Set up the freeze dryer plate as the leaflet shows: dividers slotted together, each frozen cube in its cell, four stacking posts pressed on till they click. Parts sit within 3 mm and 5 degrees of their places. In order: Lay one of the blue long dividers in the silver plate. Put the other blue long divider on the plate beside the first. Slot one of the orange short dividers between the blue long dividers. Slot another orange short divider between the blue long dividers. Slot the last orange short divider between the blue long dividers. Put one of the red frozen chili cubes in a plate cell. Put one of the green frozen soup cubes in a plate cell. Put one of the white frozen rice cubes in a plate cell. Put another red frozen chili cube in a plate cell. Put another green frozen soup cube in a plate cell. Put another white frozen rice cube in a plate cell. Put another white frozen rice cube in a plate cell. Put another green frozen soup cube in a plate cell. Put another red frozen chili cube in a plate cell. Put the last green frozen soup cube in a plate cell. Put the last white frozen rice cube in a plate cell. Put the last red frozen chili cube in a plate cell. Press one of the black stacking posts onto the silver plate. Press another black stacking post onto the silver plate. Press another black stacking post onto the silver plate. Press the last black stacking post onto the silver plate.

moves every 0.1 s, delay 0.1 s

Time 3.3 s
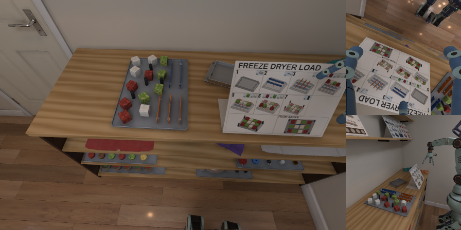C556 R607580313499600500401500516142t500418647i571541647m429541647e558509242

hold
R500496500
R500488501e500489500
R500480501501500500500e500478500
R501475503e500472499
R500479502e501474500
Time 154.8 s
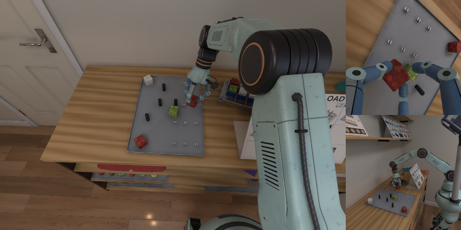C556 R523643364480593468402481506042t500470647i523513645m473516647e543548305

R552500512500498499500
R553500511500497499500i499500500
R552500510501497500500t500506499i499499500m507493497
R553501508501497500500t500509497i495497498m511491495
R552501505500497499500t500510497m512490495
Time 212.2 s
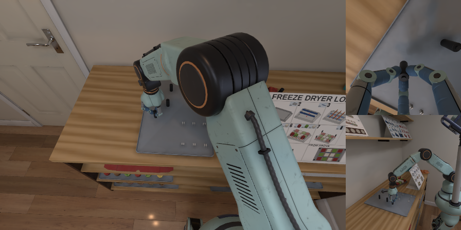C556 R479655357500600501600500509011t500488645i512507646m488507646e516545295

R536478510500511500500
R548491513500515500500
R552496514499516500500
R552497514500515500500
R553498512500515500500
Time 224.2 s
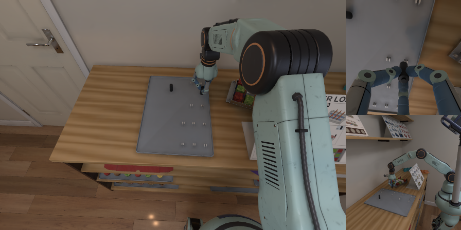C556 R538648384500600500592500461011t500488644i512507645m488507645e544548305

R553500505500490499500
R553500506500490499500
R552502506500490500500
R543511505500492500500
R532521503500494499500
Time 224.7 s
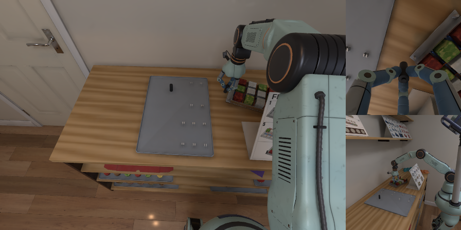C556 R566649387499600500598501479011t500488644i511507645m488507645e558551307

R517524502
R505521501500499500500
R500512500
R499503500
hold
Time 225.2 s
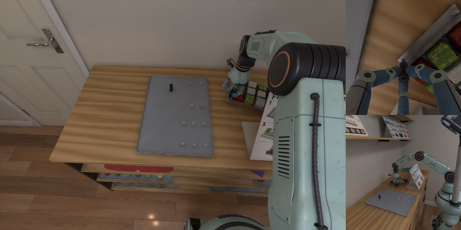C556 R573658388499600499599500484011t500488644i511507645m488507645e563558310

hold
hold
R500504500499500499500
R499507500498500498500
R499507501
R500506501499500499500
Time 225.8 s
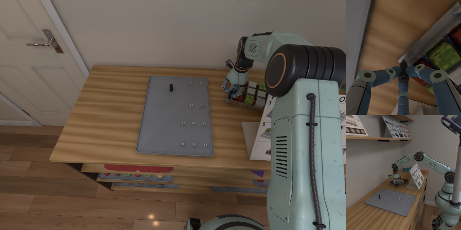C556 R572660388501600498599498484011t500488644i511507645m488507645e562559311

R500505500
R500505499
R500507499
R500509500
R500509500t500527481i466479469m536480466
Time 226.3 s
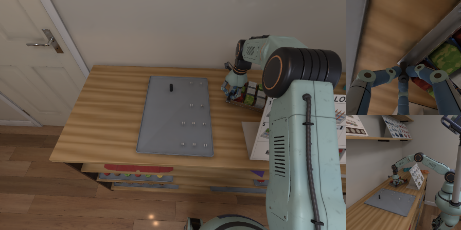C556 R572664388502600497599498484011t500488644i511507645m488507645e562561312

R500508500
R500509500
R500512500
R500512500
R500510500t500528480i465480468m535479468
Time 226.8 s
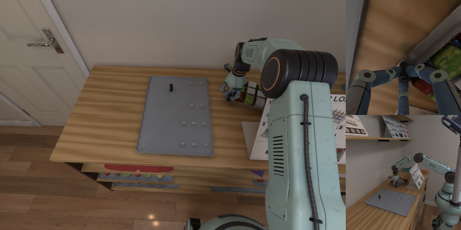C556 R573666388502600498599498484010t500488644i512507644m488507644e562563314

R500506500
R500502500
R500499500
R500497500
R500497500
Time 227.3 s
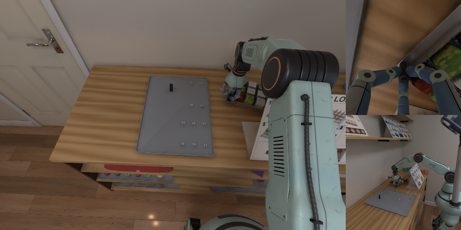C556 R572665388502600497599498484011t500488644i512507644m488507645e562562313

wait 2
R500497500t500515492i480488487m521488487
R500496500t500501500i499500500m501500500
R500493500t500498500i502501500m499501500
R500491500t500496499i503502499m497502499
R500485499i503502499m498501499
